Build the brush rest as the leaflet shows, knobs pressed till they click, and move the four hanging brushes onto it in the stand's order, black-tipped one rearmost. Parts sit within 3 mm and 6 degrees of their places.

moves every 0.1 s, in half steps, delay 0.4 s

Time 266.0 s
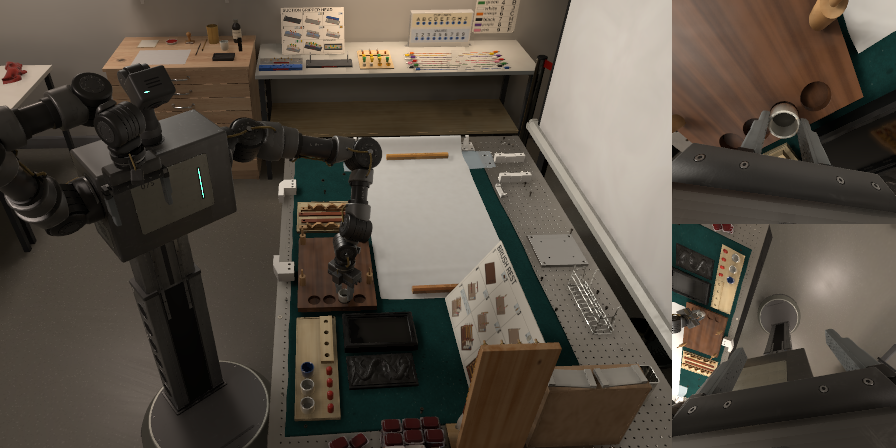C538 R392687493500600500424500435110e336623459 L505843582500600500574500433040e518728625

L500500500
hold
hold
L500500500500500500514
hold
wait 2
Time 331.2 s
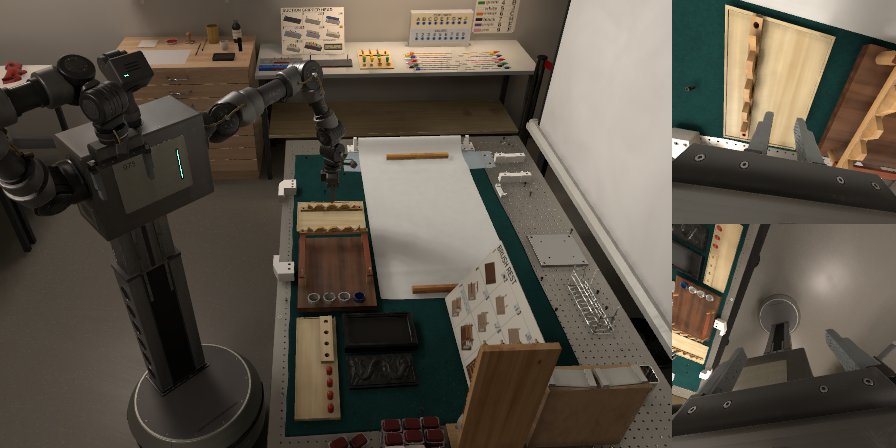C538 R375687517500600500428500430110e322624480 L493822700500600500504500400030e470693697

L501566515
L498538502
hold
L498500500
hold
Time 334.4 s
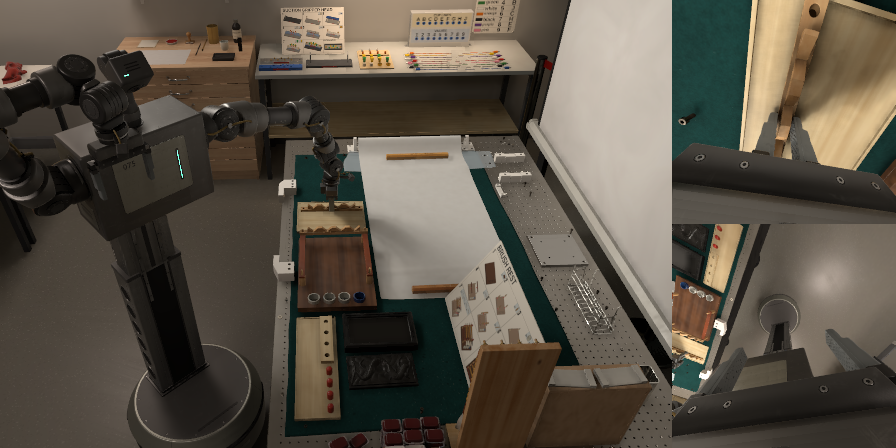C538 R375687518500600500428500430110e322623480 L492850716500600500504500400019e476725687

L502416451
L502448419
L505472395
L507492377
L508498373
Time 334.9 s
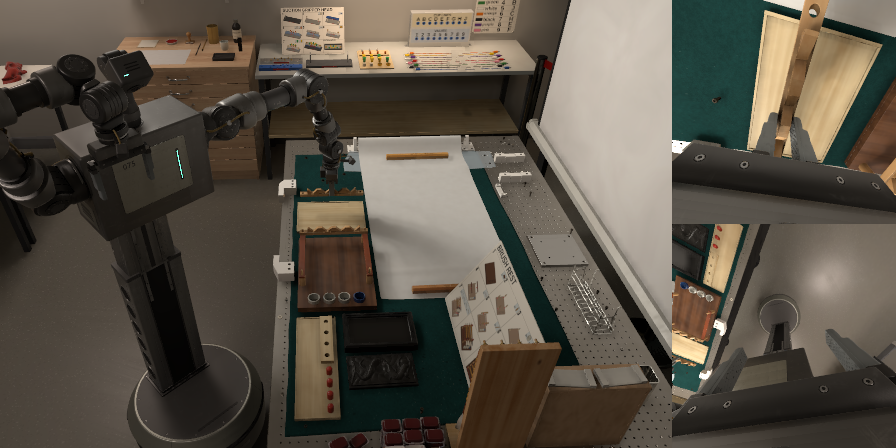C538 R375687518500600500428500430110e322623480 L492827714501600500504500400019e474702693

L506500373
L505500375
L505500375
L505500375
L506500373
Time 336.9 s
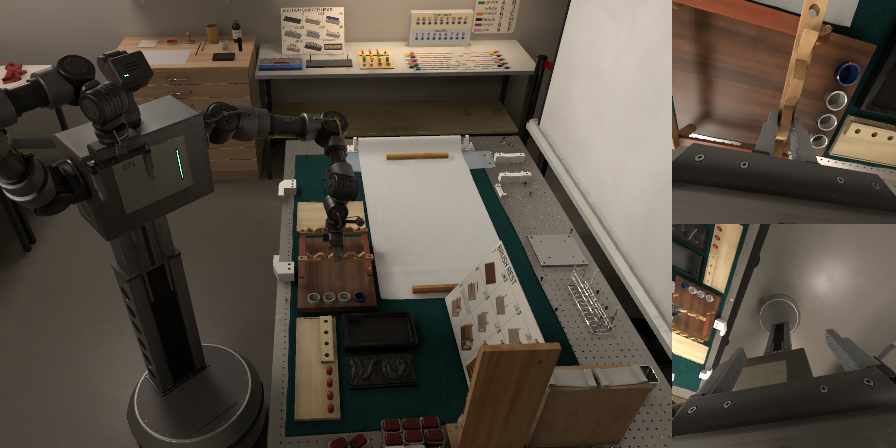C538 R375687517500600500428500430110e322623480 L497822608500600500505500400019e492726662

hold
L499502484
L501508467
L501514464
L501518476
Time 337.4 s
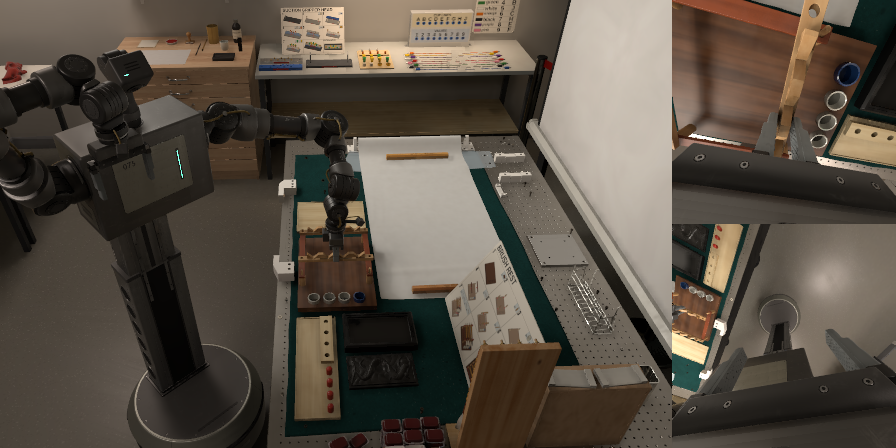C538 R375687517500600500428500430110e322623480 L497822608500600500505500400019e492726662

L500520488
L501522496
L500522500
L500524502
L498526502
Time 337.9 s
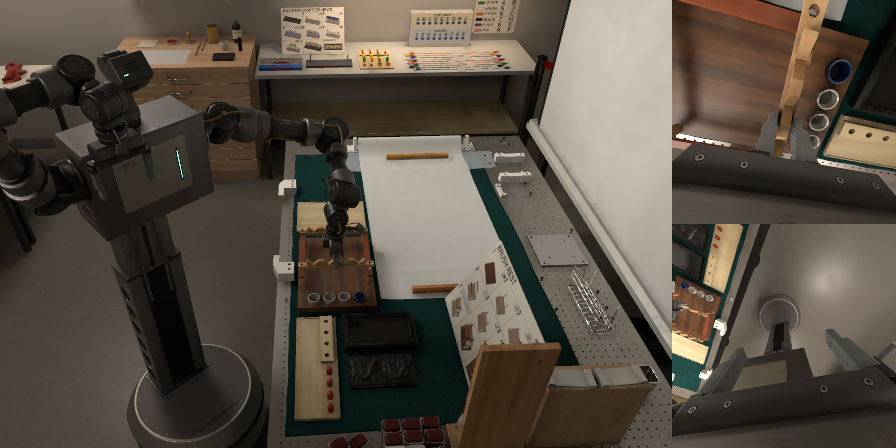C538 R375687517500600500428500430110e322623480 L497825602500600500505500400019e493729657

L500526500
L500518500
hold
hold
hold
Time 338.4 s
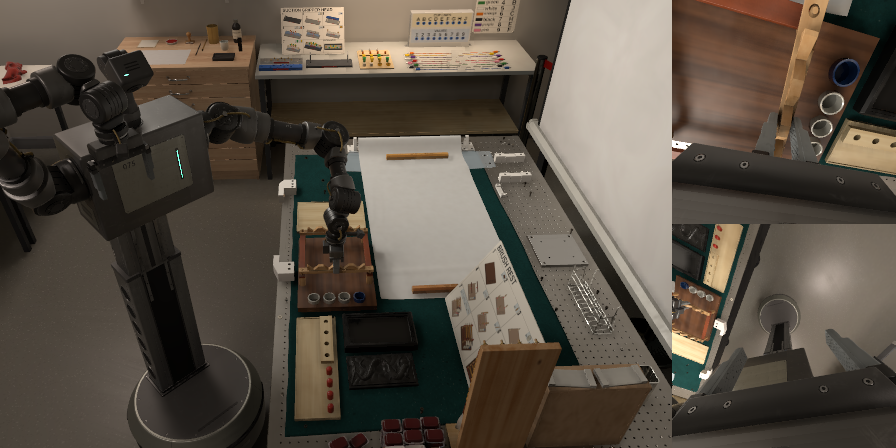C538 R375687518500600500428500430110e322623480 L497831602500600500505500400019e492733655

L500500500500500500511
hold
hold
hold
hold
hold
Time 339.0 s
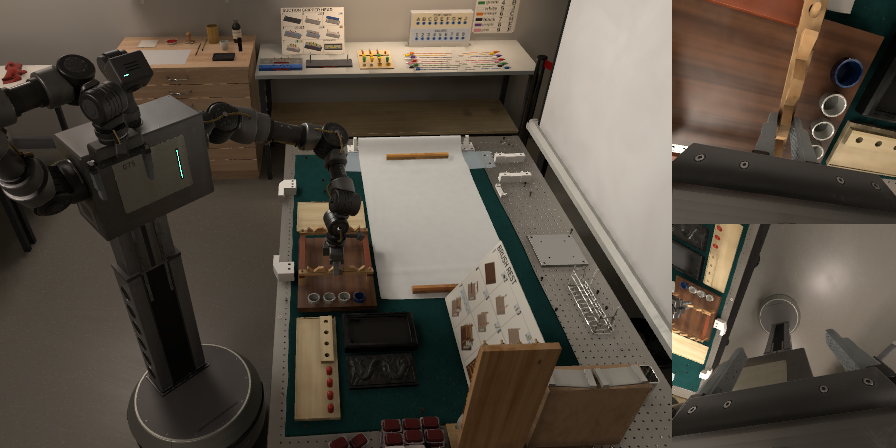C538 R375687517500600500428500430110e322623480 L497833602500600500505500400019e492734655

L500476500
L500456500500496500500
L502446500500488500500
L504456503500480500500
L505468503500472500500
L507480506502466500500
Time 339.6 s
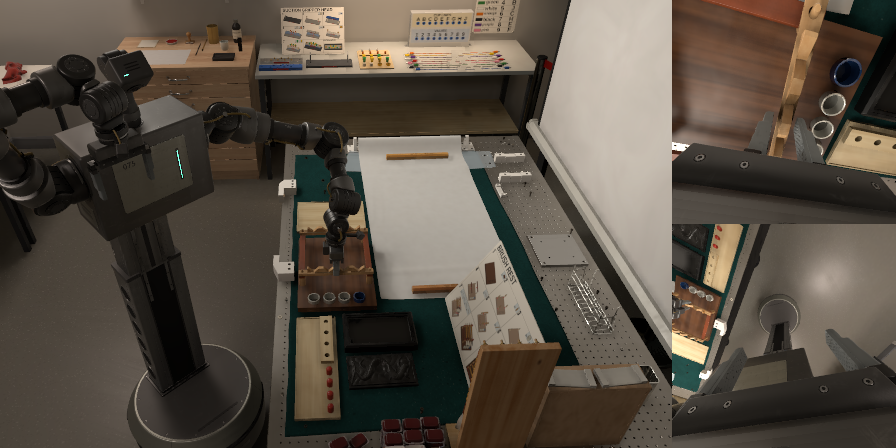C538 R375687517500600500428500430110e322623480 L498830602500600500505500400030e492733655

L509490506502460502500
L509496506500460502500
L507498504500462500500
L505498503500464500500
L504500503500470500500
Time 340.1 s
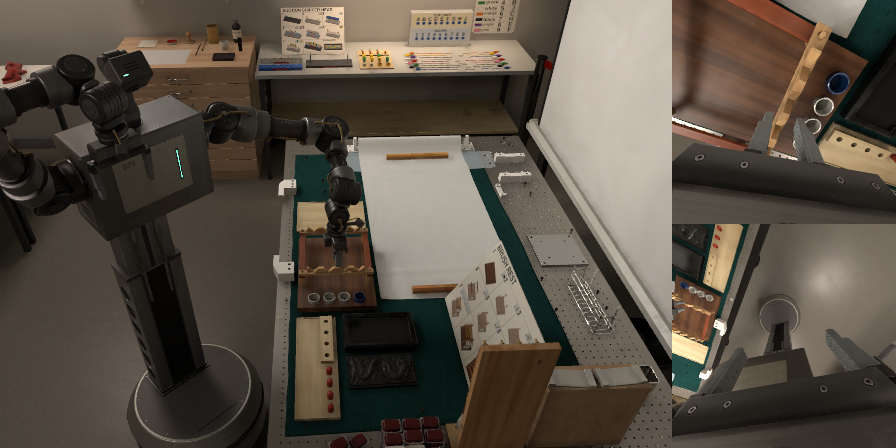C538 R375687518500600500428500430110e322623480 L499822603500600500526500403030e493729657

L504500503500478500500
L502500500500488500500
L502500500
hold
hold
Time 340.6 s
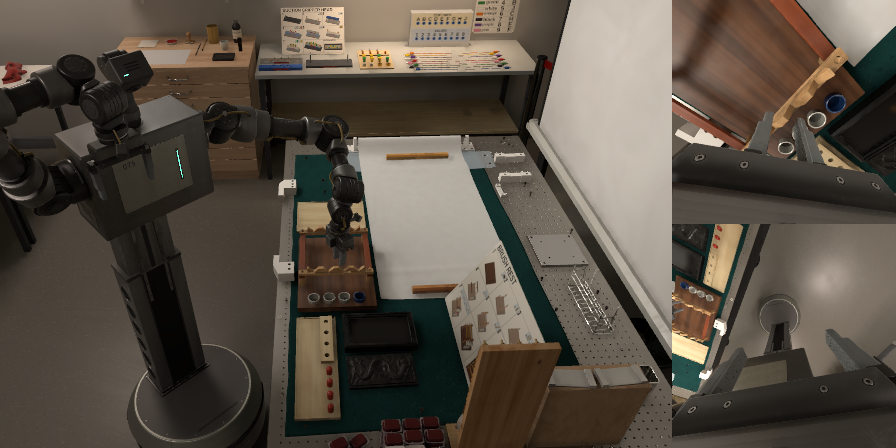C538 R375687517500600500428500430110e322623480 L500822604500600500553500415030e493728658

hold
B501500497
B503500487
B506500472
L499500496 B509500456
B511499444
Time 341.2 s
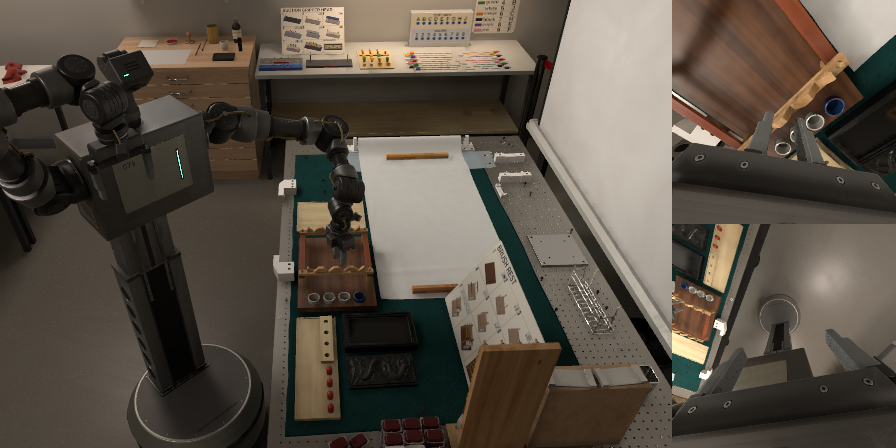C538 R375687517500600500428500430110e322623480 L501822604500600500556500417030e493728658

R497502493 L499500494 B513499435
L499498496 B515499430
R496500499 L498498498 B516499426
B515499426
B515499428
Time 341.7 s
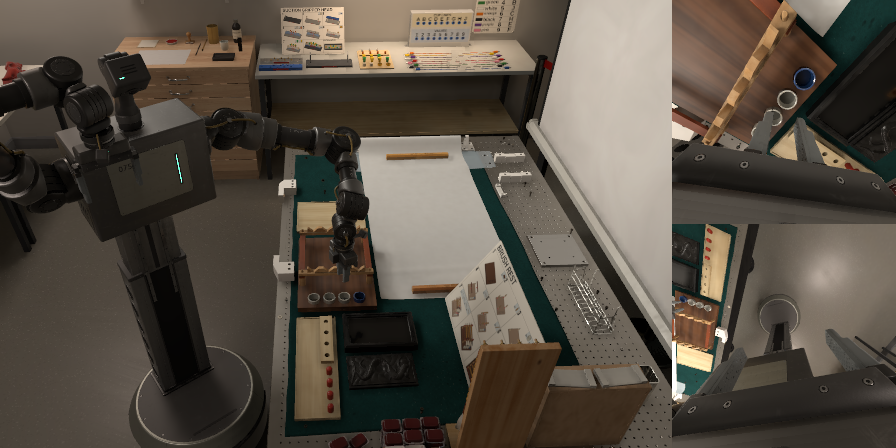C538 R367687512500600500419500441110e311623481 L504822579499600500543500410030e502729638

B514499435
B512499444
B509499454
L501500504 B506500469
B504500484
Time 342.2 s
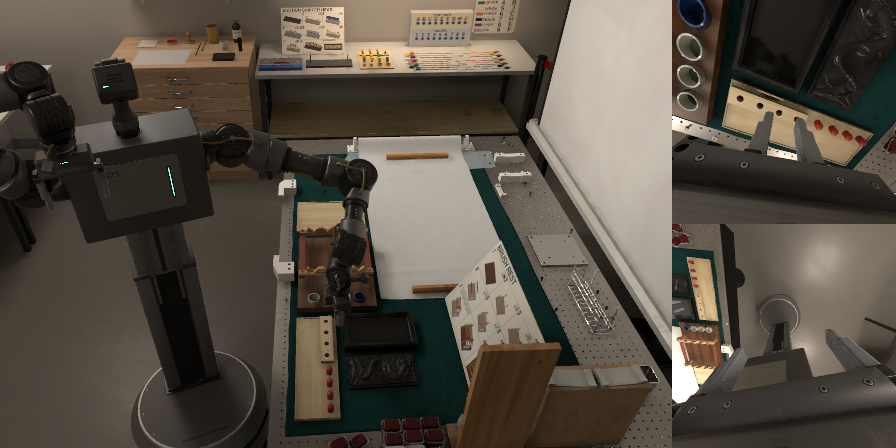C538 R350687503500600500407500464110e288623489 L499822532499600500518500402030e513729590

R503498505 L503500507
L503500505
hold
R500500500
hold
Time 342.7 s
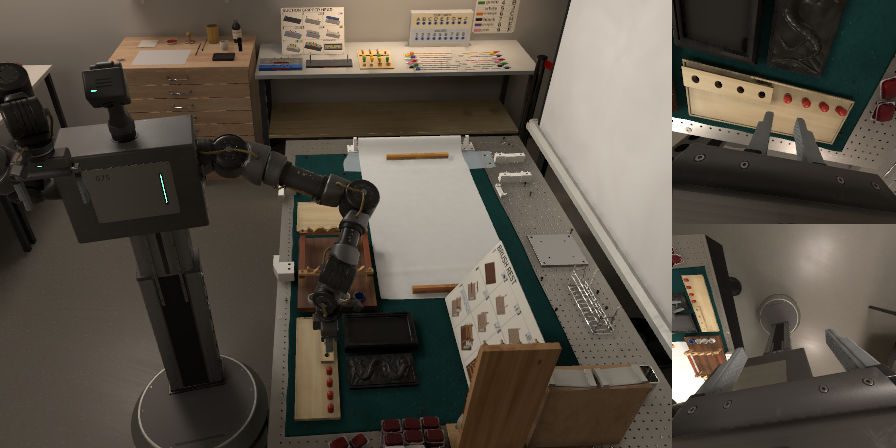C538 R341687501500600500403500476110e276623496 L493822511500600500506500400030e514729562

hold
hold
hold
hold
hold
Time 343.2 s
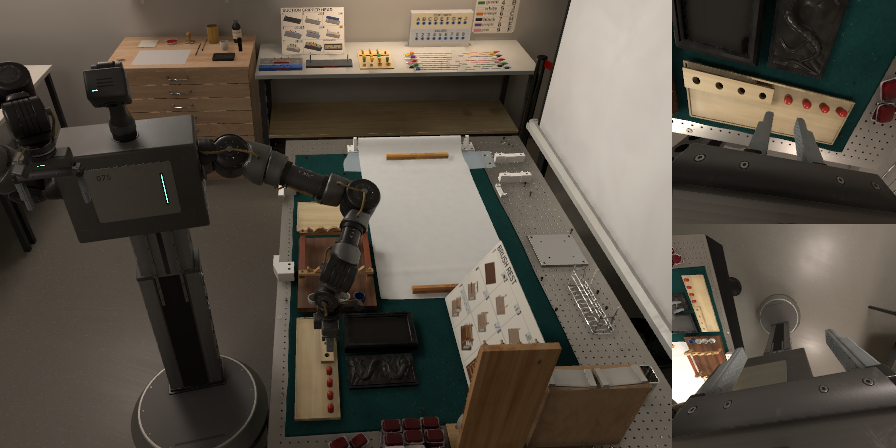C538 R341687501500600500403500476110e276623496 L493822512500600500506500400030e514728563

hold
hold
L498520498
L499544496
L499574494
L500590490500502500500
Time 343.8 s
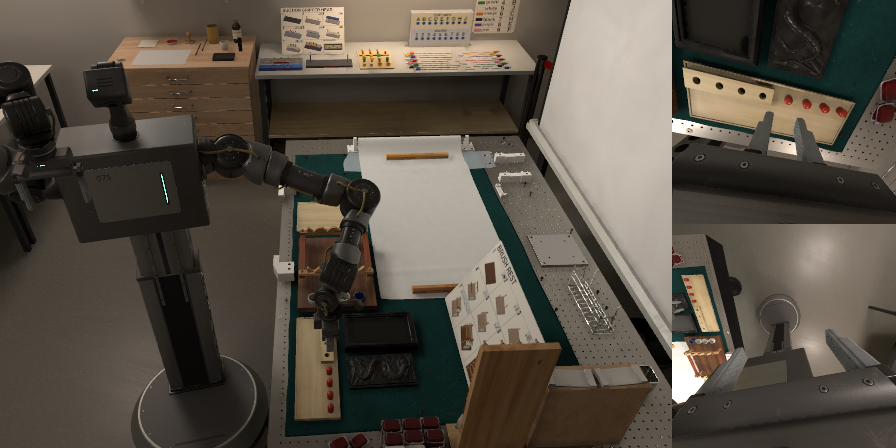C538 R342687501500600500403500476110e277623495 L493822512500600500506500400030e514728563

L498596489
L498588491498502498500
L499572496
L500550500
L500526500
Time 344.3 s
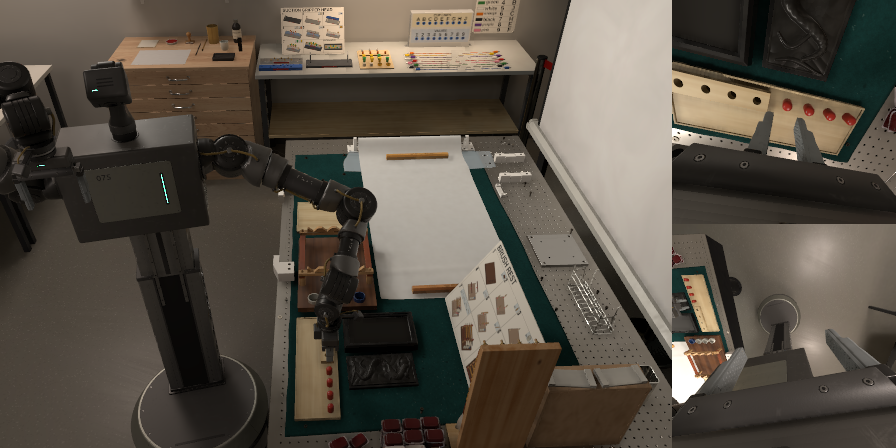C538 R342687501500600500403500476110e276623496 L493834510499600500506500400030e511735560

L500510500
hold
hold
hold
L500498500500500500470
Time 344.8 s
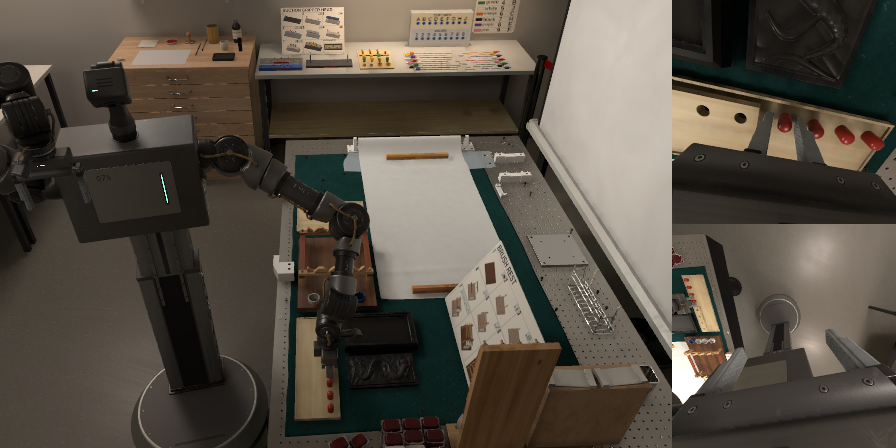C538 R341687501500600500403500476110e276623495 L493850509500600500505500400030e507744557

hold
hold
hold
hold
hold
hold
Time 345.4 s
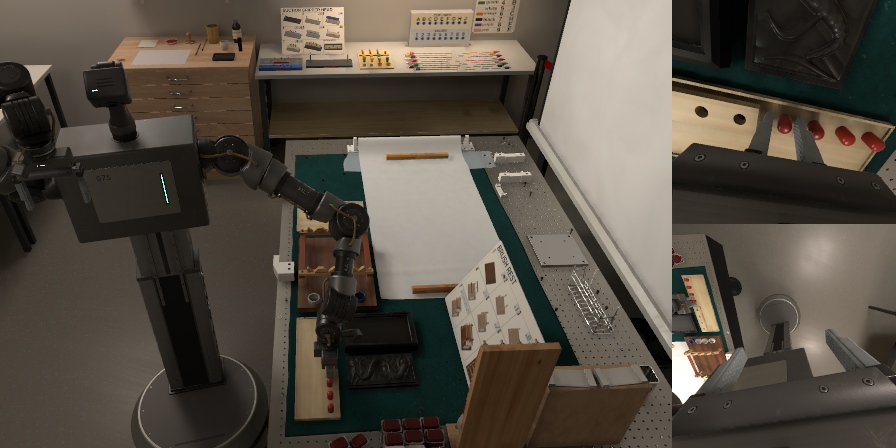C538 R342687501500600500403500476110e276623495 L493850509500600500505500400022e507744557

hold
L498472500
L498442500
L500406500
L499394506
L494398521
L487418542
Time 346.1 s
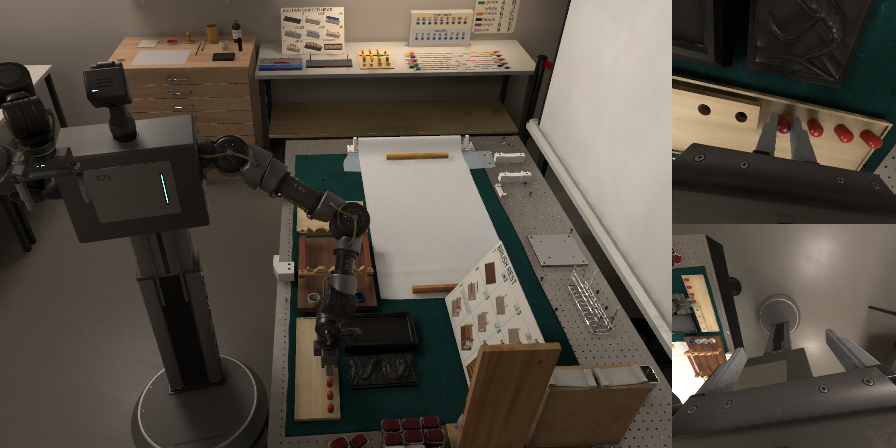C538 R342687501500600500403500476110e277623495 L493847509500600500505500400018e507743557

L479446573
L474472599
L468490616
L467496620
L467500622
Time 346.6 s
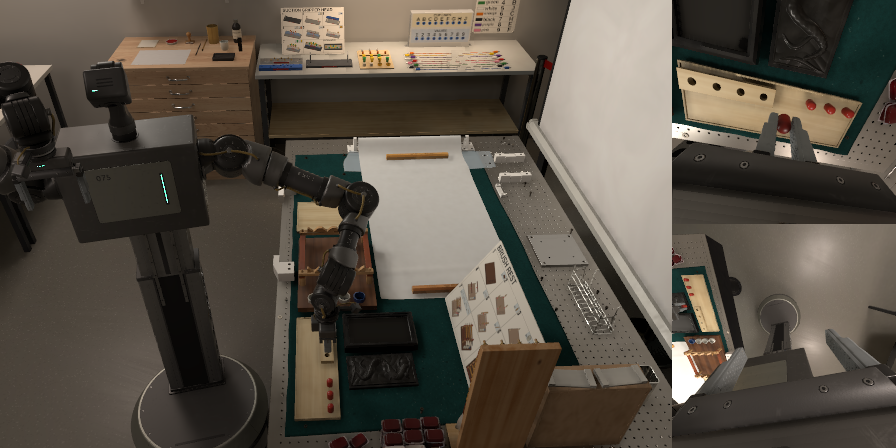C538 R341687501500600500403500476110e277623495 L491824514501600499505499400018e513731564

L467500620
L467500620
L467500620
L465500621
L465500619
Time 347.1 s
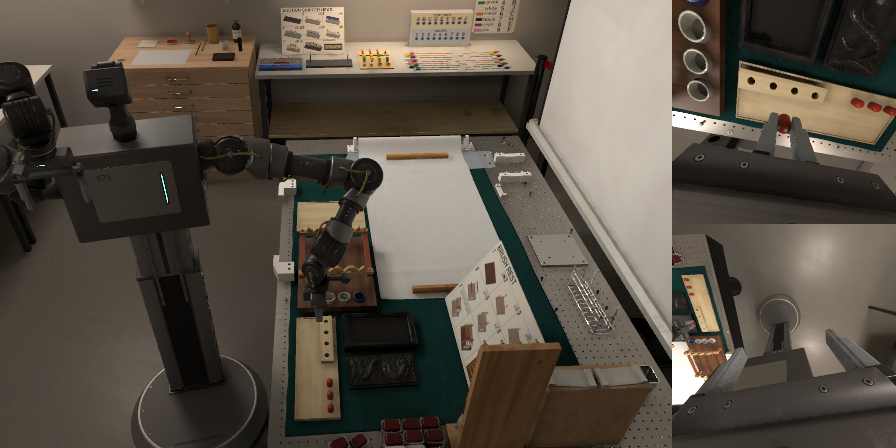C538 R342687501500600500403500476110e277623495 L484822542501600500505500400018e517722581

L466500617
L468500618500500502500
L468500618
L471498610
L477500593
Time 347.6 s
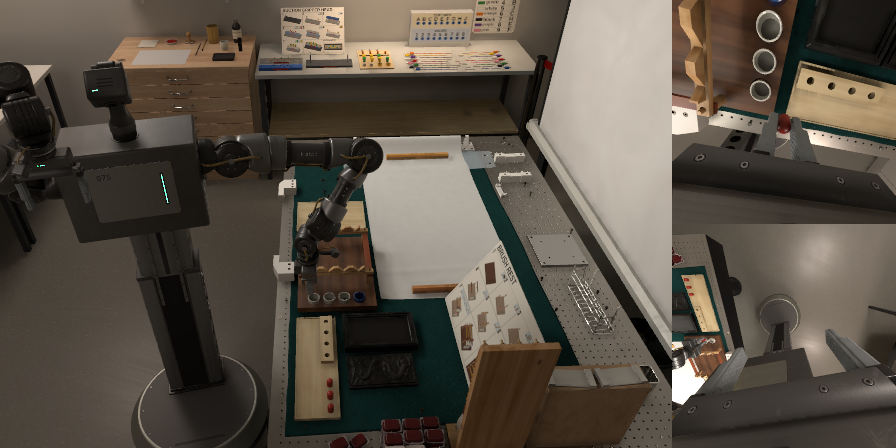C538 R342687501500600500403500476110e276623495 L476823571501600500505500400018e517710595

L484500566
L491500535
hold
hold
hold
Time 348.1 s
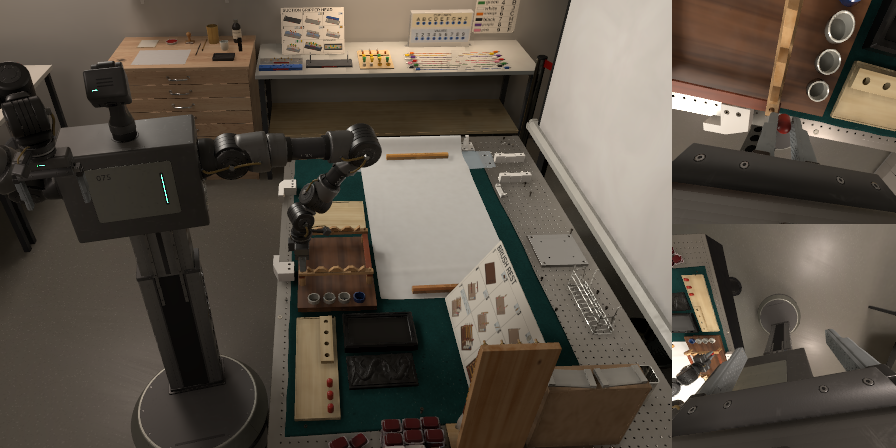C538 R341687501500600500403500476110e276623495 L469822597499600500505500400018e516706601

hold
L500500500
hold
hold
hold
L498516500
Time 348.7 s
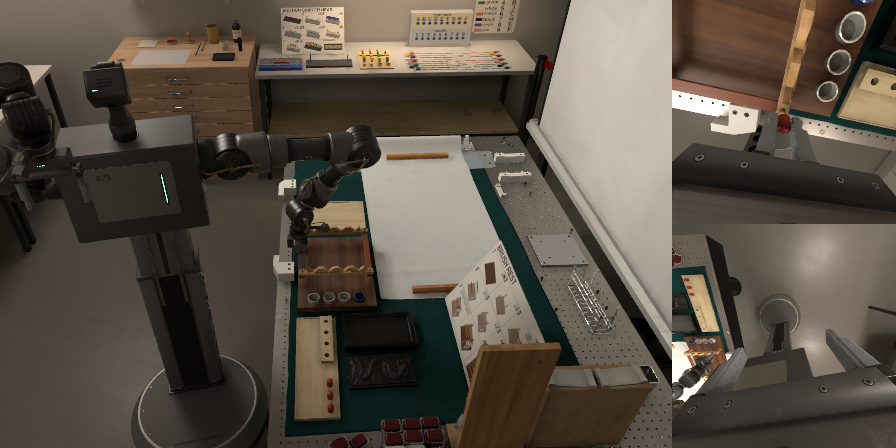C538 R342687501500600500403500476110e276623495 L468822600500600500505500400018e516707602

L498530502500500498500
L498532502
L500524502
L500518500
L500516500
L500510500
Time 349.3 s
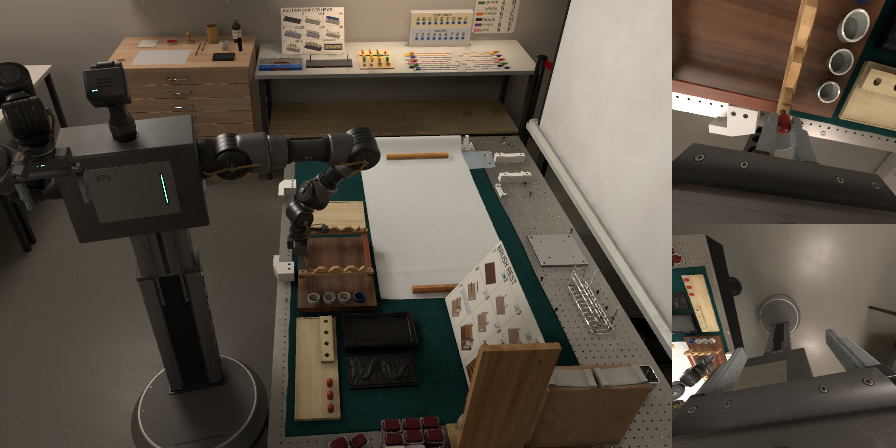C538 R341687501500600500403500476110e276623495 L468825600500600500505500400018e516710602

hold
hold
hold
L500500500
hold
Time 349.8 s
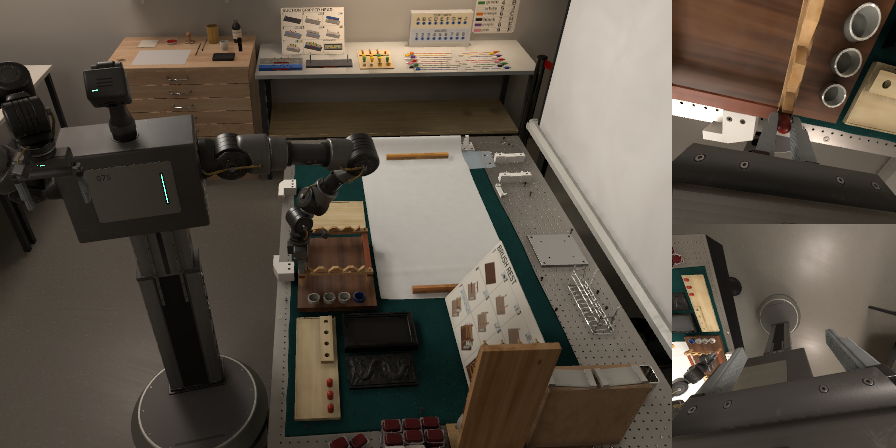C538 R341687501500600500403500476110e276623495 L468830600500600500505500400018e515714602

hold
hold
L500500500500500500513
hold
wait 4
L500478500
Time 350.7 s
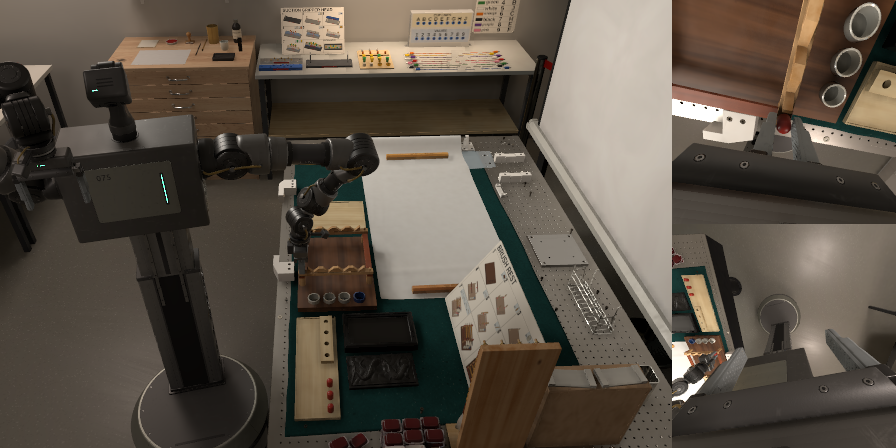C538 R341687501500600500403500476110e276623495 L468830600500600500505500400029e515714602

L498460502
L499460516
L496476528
L498498530
L498512522
L500524510
